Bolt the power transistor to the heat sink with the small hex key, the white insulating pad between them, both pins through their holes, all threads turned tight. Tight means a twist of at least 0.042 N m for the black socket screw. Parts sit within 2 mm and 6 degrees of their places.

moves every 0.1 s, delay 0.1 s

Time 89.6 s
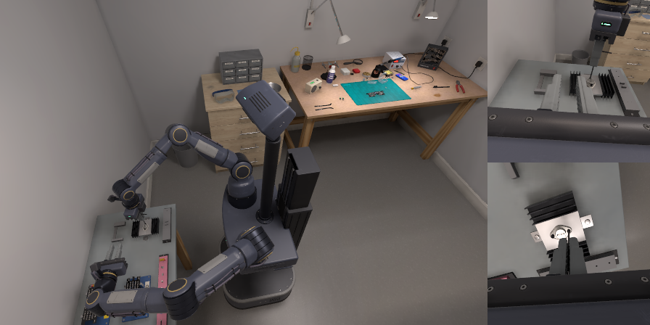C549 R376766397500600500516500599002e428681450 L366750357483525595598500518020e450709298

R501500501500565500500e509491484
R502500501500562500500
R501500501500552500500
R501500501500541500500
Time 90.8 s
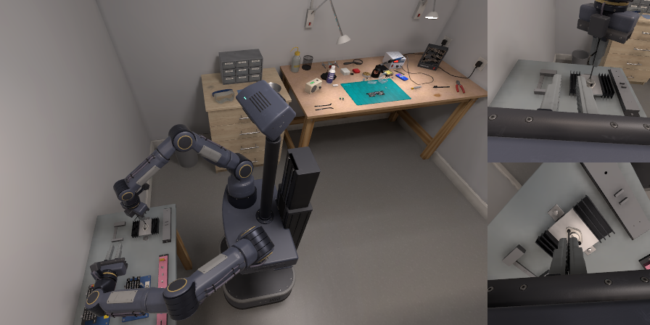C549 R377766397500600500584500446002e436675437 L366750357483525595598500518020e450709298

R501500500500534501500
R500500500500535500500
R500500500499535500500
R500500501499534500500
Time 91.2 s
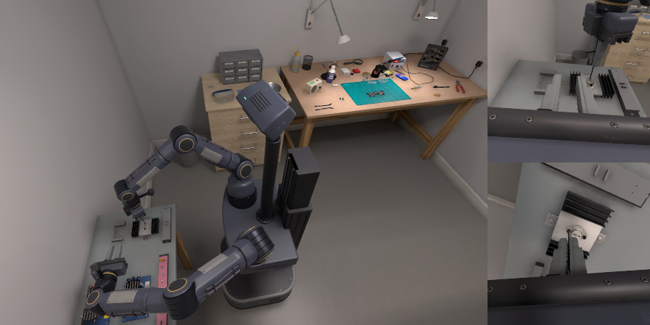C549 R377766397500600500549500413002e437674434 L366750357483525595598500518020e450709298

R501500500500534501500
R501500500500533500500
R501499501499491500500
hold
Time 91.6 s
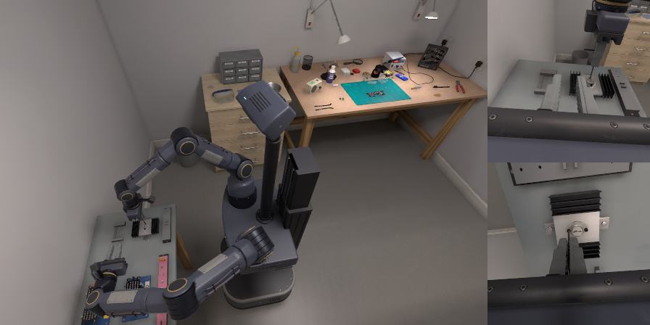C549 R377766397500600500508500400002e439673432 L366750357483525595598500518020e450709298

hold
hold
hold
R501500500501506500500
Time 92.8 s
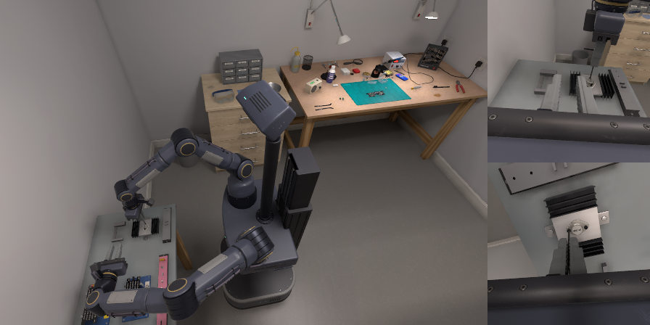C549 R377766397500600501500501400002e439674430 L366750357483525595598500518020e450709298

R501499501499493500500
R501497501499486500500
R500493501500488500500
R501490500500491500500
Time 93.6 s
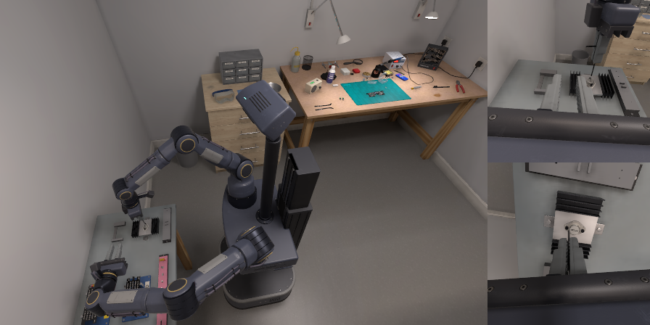C549 R377762395500600500557500418002e438673435 L366750357483525595598500518020e450709298

R502495497500448500500
R502496497500447500500
R502497497500446500500
R502497497500447500500
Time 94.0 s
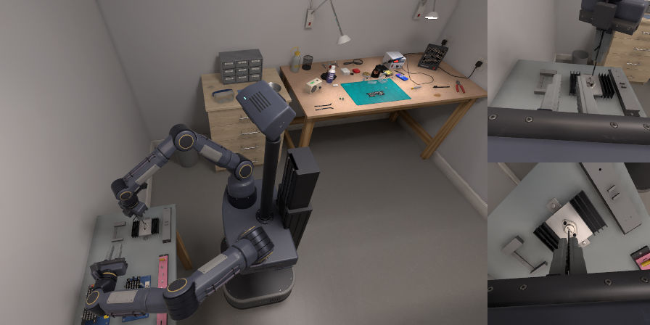C549 R377761394500600500598500478002e435674439 L366750357483525595598500518020e450709298

R502498497500447500500
R502498497500447500500
R502499496500447500500
R502499497500446500500
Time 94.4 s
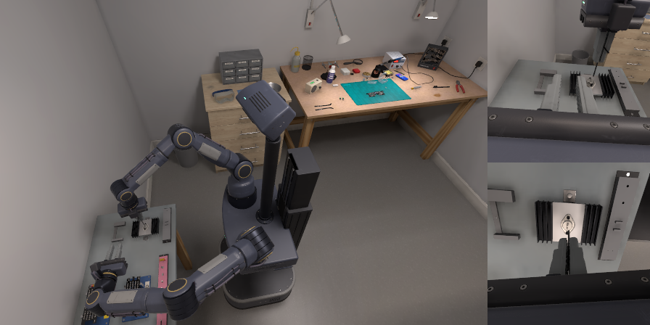C549 R378760392500600501586500550002e433677443 L366750357483525595598500518020e450709298

R502500497500447500500
R502500497500446500500
R502501496500448500500
R502501497500449499500
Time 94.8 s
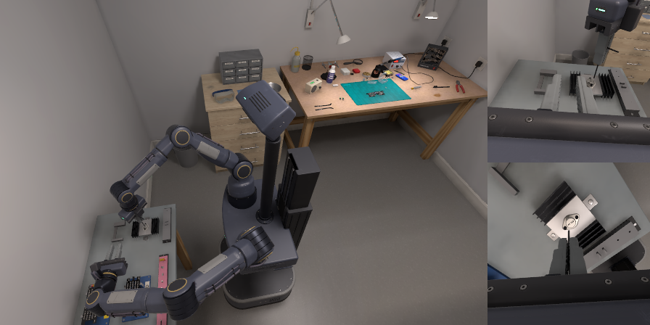C549 R378761390500600501529499596002e430679446 L366750357483525595598500518020e450709298

R502501498500457499500
R502500498499469500500
R501500499499483500500
hold
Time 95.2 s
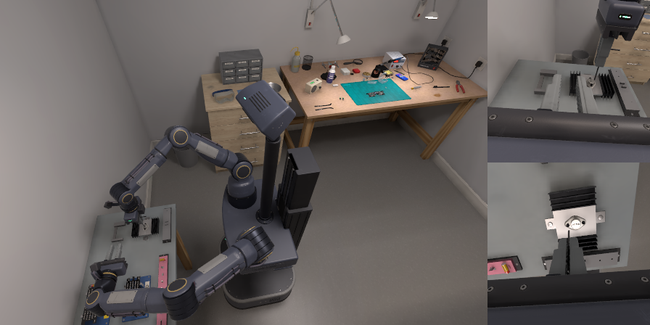C549 R379761389500600500483500599002e428682447 L366750357483525595598500518020e450709298

hold
hold
R500503500
R498506500500500501500
R498508500
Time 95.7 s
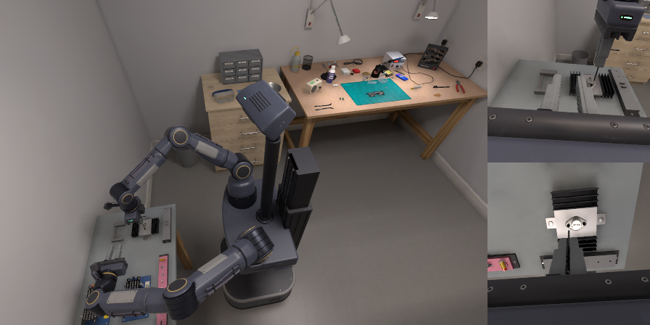C549 R378762389500600500482500598002e427682447 L366750357483525595598500518020e450709298

R500507500
R501505501
R501504501
R501503501
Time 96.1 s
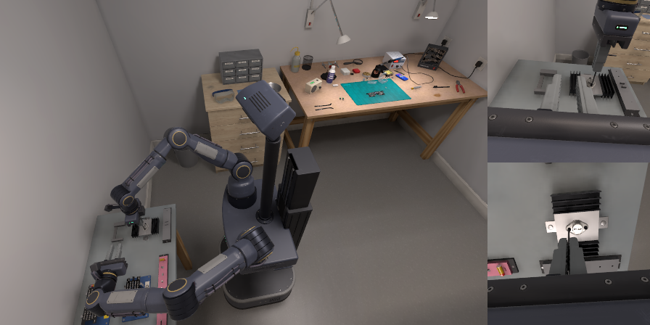C549 R378765389500600500482500598002e427683447 L366750357483525595598500518020e450709298

R501502501
hold
hold
R501500501500525500500
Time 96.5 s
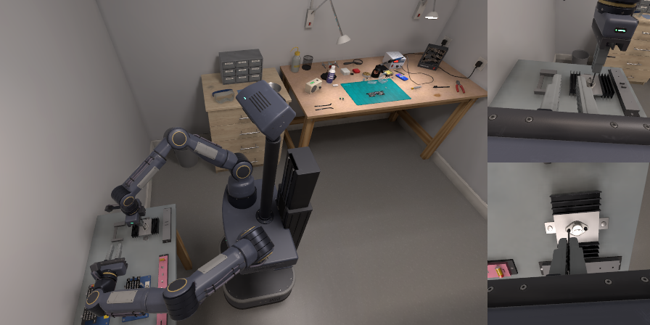C549 R378766389499600500482500598002e426683447 L366750357483525595598500518020e450709298

R501500501500550500500
R501500501500563500500
R501500501500563500500
R501500501500564500500
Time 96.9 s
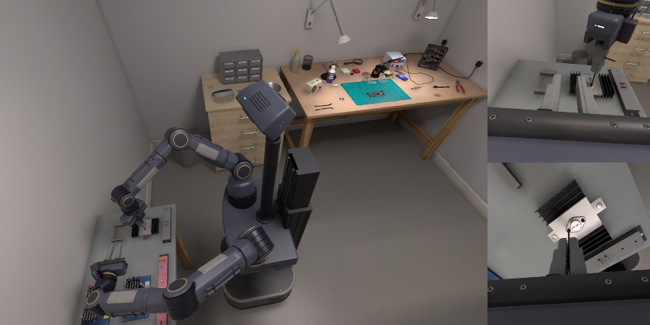C549 R378766389500600500547500589002e428681444 L366750357483525595598500518020e450709298

R501500501500564500500
R502500501500564500500
R502500501500563500500
R502500500500564500500
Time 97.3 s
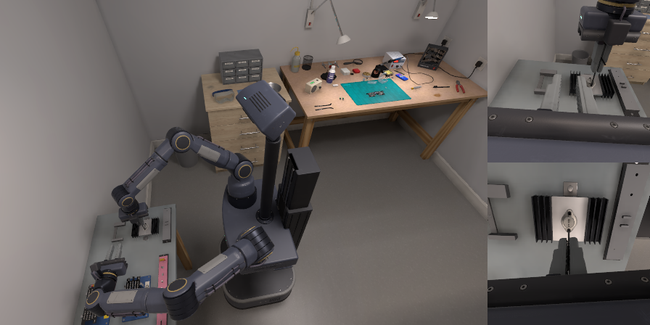C549 R378766389500600500600500508002e433677438 L366750357483525595598500518020e450709298

R501500500500564500500
R501500500500563500500
R501500500500564500500e509497481
R501500500500563500500
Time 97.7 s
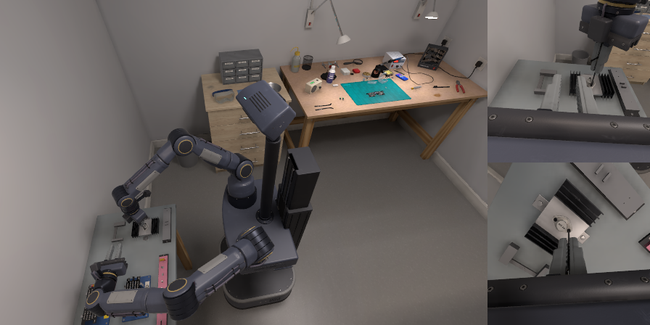C549 R378766389500600501568500427002e437675432 L366750357483525595598500518020e450709298

R501500500500564500500
R501500500500563501500
R501500501500563501500
R501500501499564501500
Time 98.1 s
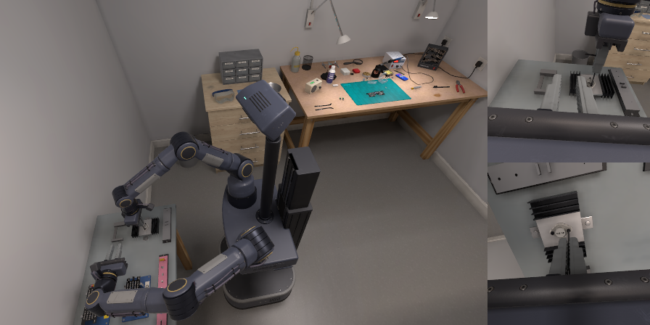C549 R378766389500600501485501401002e440675425 L366750357483525595598500518020e450709298

R501500501499564500500
R500500501500564500500
R500500500500564500500
R501500501500565500500
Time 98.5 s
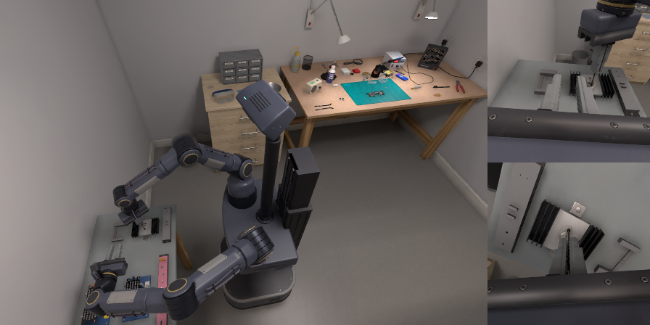C549 R378766389500600500413500451002e444675418 L366750357483525595598500518020e450709298

R501500501500563501500
R501500501500563501500
R501500501500560500500
R501497501500532500500
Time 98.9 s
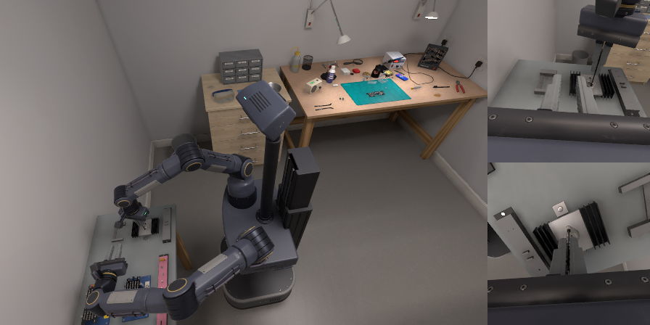C549 R378766389500600500406500535002e447676411 L366750357483525595598500518020e450709298

R501495501500501500500
R501495501501468500500
R501497501500449500500
R500499501500439500500
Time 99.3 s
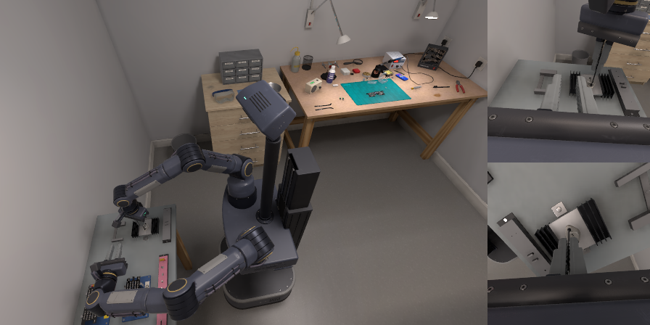C549 R378765389500600501401500517002e447676412 L366750357483525595598500518020e450709298

R501499501500437499500e491499515
R501499501500438499500
R501499501500438500500
R500499502500438500500
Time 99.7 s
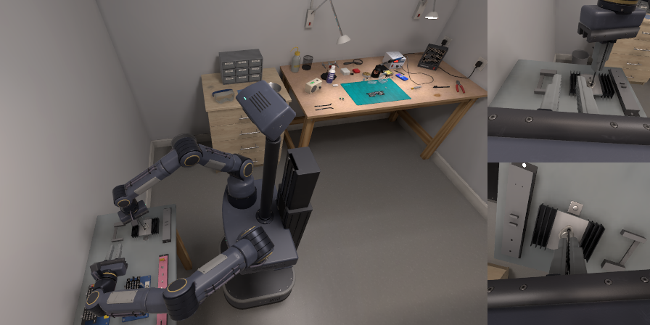C549 R378764389500600500431500427002e443674420 L366750357483525595598500518020e450709298

R501499502500437500500
R501500501500437499500
R501500501500438500500
R501499501500437500500
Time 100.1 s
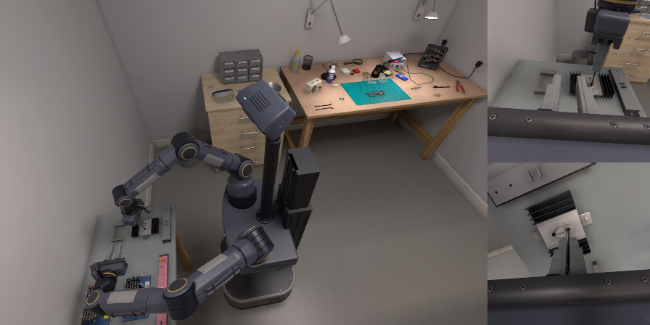C549 R378765389500600501511501401002e439674427 L366750357483525595598500518020e450709298

R501499501500437500500
R501499501500438500500
R500499501500438500500
R501499501500437500500
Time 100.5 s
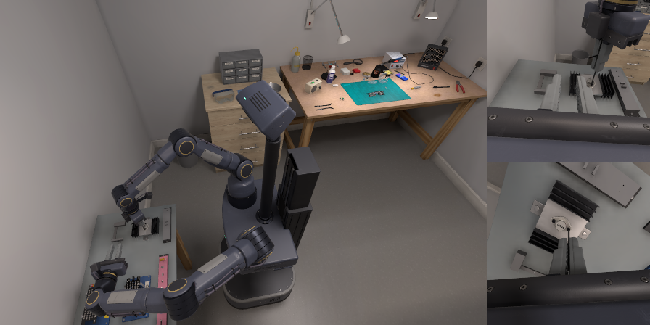C549 R378764389500600500584500445002e436675433 L366750357483525595598500518020e450709298

R501500501500437500500
R501500501500438500500
R500499501500438499500
R500499501500437500500
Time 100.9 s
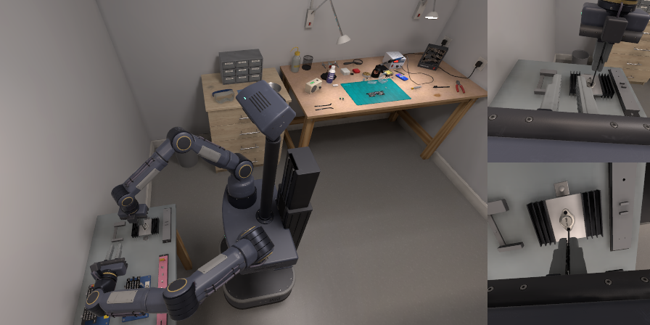C549 R378764389500600500595500531002e432678439 L366750357483525595598500518020e450709298

R501500501500439500500
R501499501500437500500
R501499500500438500500
R500499500500437500500
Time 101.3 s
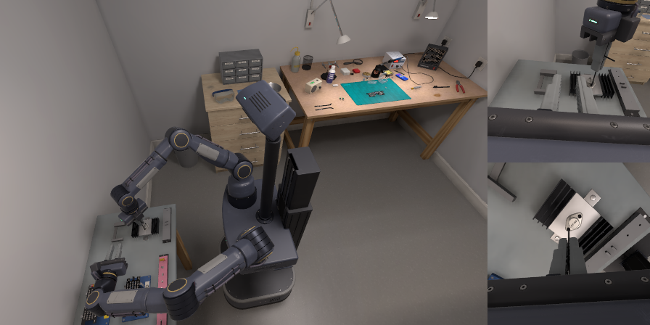C549 R378764389500600500537500593002e429681444 L366750357483525595598500518020e450709298

R501500500500442500500
R501502501500461500500
R501503501
R501503501
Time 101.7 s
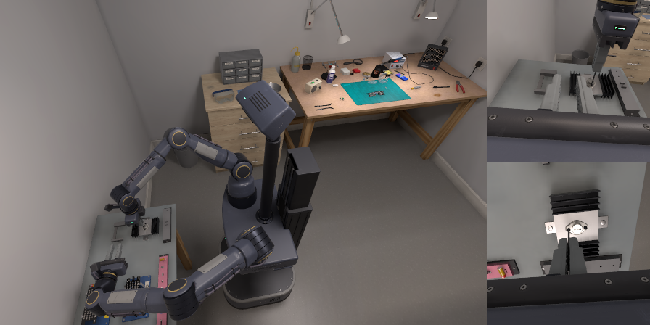C549 R378765389500600500483500598002e426683446 L366750357483525595598500518020e450709298

R501502501500500500500
hold
hold
R501500501500525500500
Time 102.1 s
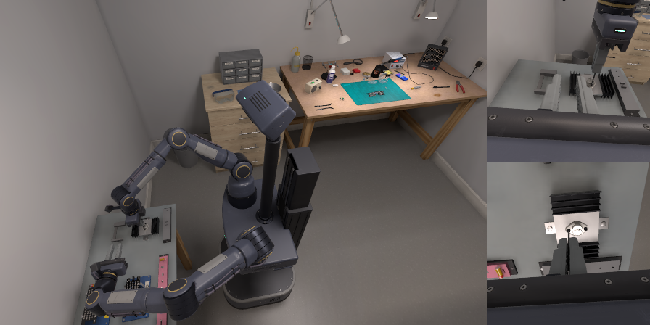C549 R378766389500600500482500598002e426683446 L366750357483525595598500518020e450709298

R501500501500550500500
R501500501500563500500
R501500501500564500500
R501500501500563500500
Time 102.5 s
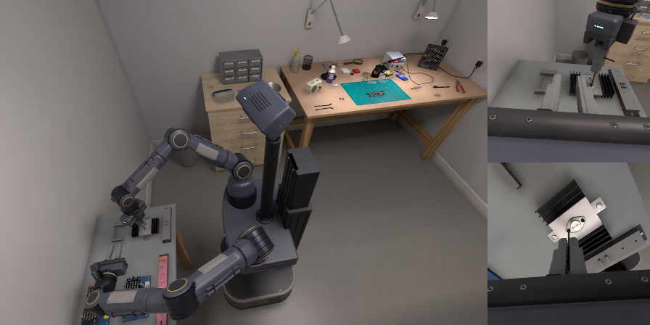C549 R378766389500600500557500582002e429680443 L366750357483525595598500518020e450709298

R502500501500563500500
R502500501500565500500
R502500500500565500500e510494482
R501500500500563500500
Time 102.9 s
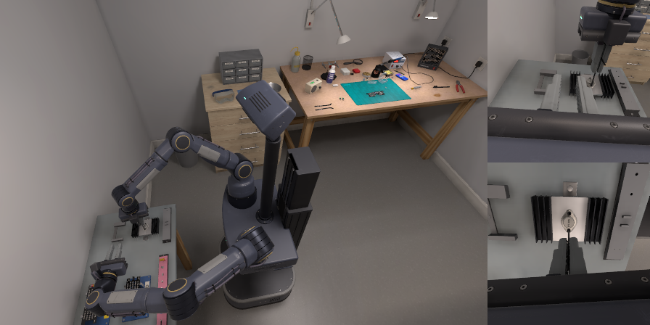C549 R378766389500600500600500508002e433677437 L366750357483525595598500518020e450709298

R501500500500564500500
R501500500500565500500
R501500500500564500500
R501500500500565500500
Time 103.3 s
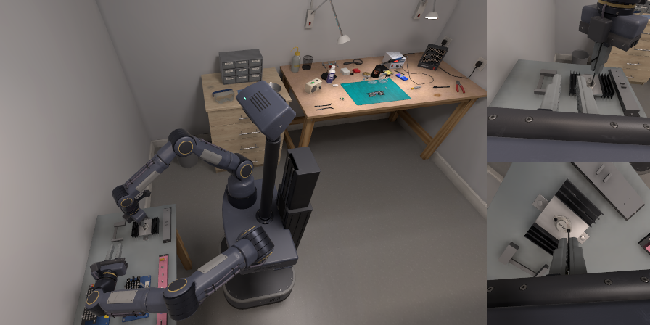C549 R378766389500600501568500427002e437676431 L366750357483525595598500518020e450709298

R501500500500564501500
R501500500500565501500
R501500501500564501500
R501500501499563500500
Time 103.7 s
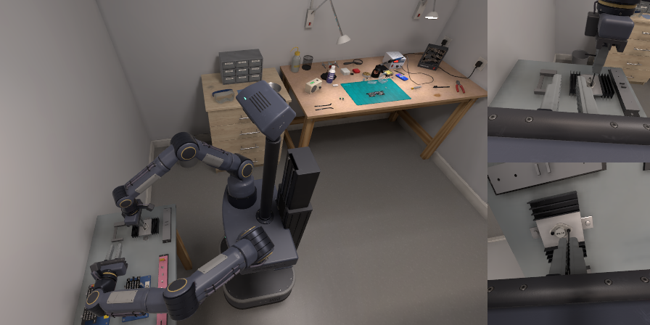C549 R378766389500600501485501401002e441675424 L366750357483525595598500518020e450709298

R501500501499564500500
R501500501500564500500
R501500500501563500500
R501500501500563500500
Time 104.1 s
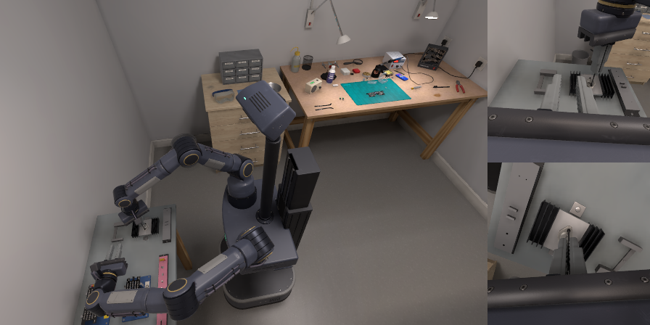C549 R378766389500600500413500451002e444675418 L366750357483525595598500518020e450709298

R501500501500563501500
R501500501500564501500
R501500501500559500500
R501497501500533500500
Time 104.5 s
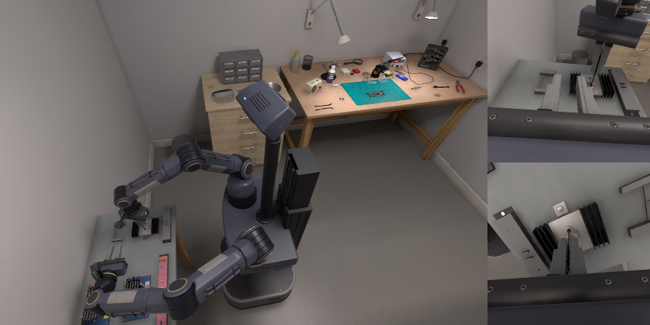C549 R378766389500600500406500535002e448677411 L366750357483525595598500518020e450709298

R501495501500500500500
R501495501500468500500
R501497501500448499500
R500499501500439500500e491498514
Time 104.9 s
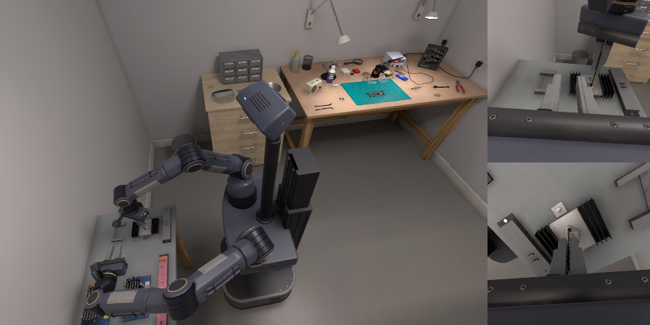C549 R378765389500600500400500507002e447676414 L366750357483525595598500518020e450709298

R500499501500437500500
R501499501500437500500
R501499501500437500500
R501500502500438500500
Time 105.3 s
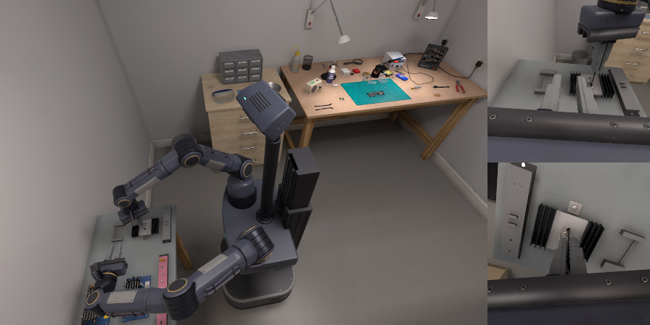C549 R378765389500600500432500427002e443674420 L366750357483525595598500518020e450709298

R501499502500438499500
R501499501500437499500
R501499501500437500500
R501499501500439500500
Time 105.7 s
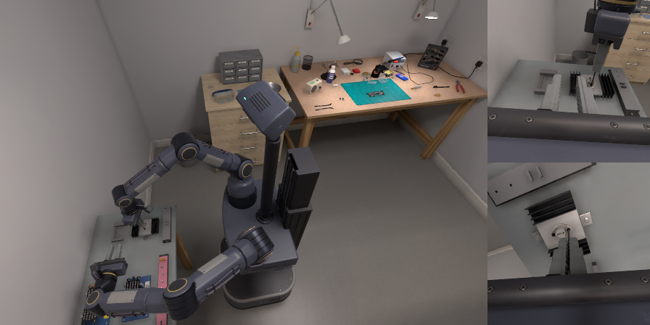C549 R378765389500600500512500401002e440675427 L366750357483525595598500518020e450709298

R501499501500437500500
R500500501500437500500
R500500501500438500500
R501499501500439500500
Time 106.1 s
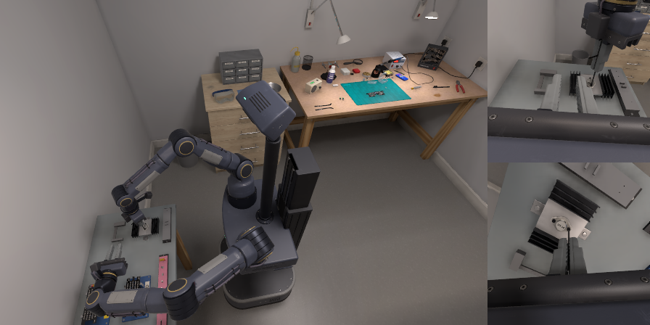C549 R378765389500600501584500446002e436676433 L366750357483525595598500518020e450709298

R501499501500438500500
R501499501500437500500
R501499501500438500500
R501499501500437500500
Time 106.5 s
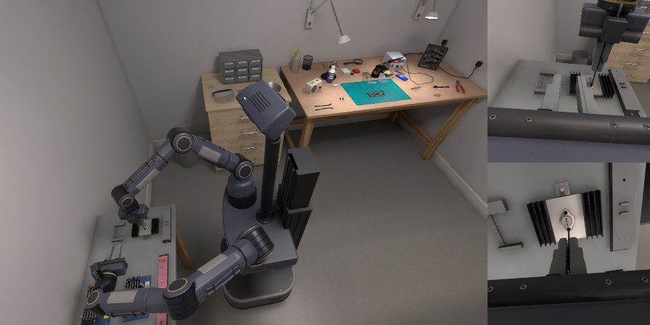C549 R378765389500600500595500530002e432678439 L366750357483525595598500518020e450709298

R501500501500438500500
R501500501500438500500
R500499501500438500500
R500499500500438500500
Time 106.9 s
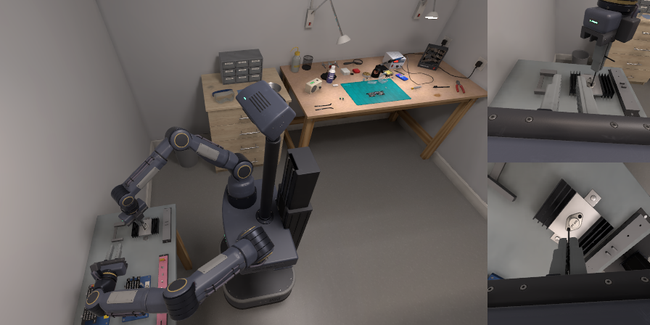C549 R378765389500600500537500593002e429681444 L366750357483525595598500518020e450709298

R501500500500442500500
R501502500500462500500
R501503501500484500500
R501503501500497500500
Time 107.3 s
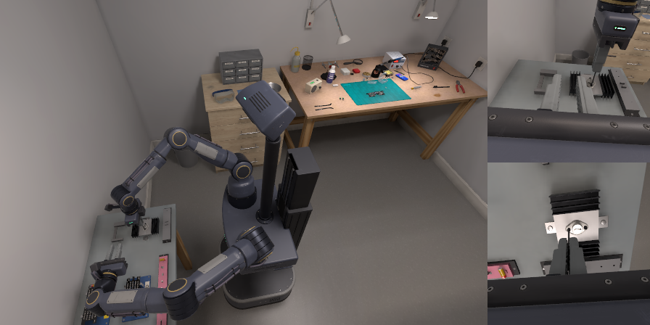C549 R378765389500600500483500599002e427683446 L366750357483525595598500518020e450709298

R501502501
hold
hold
R501500501500525500500
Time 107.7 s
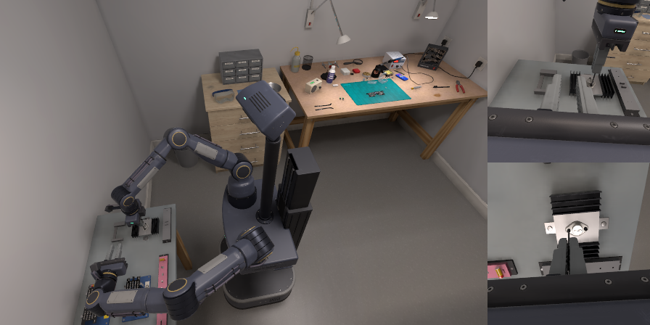C549 R378766389500600500483500598002e426683446 L366750357483525595598500518020e450709298

R501500501500550500500
R501500501500562500500
R501500501500563500500
R501500501500564500500
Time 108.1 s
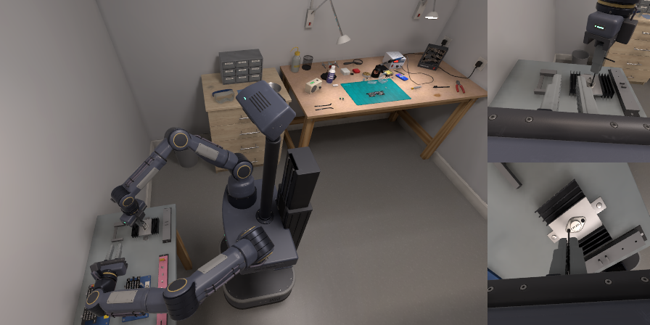C549 R378766389500600500556500583002e429680443 L366750357483525595598500518020e450709298

R502500501500564500500
R502500501500565500500e510493483
R502500500500564500500
R501500500500565500500
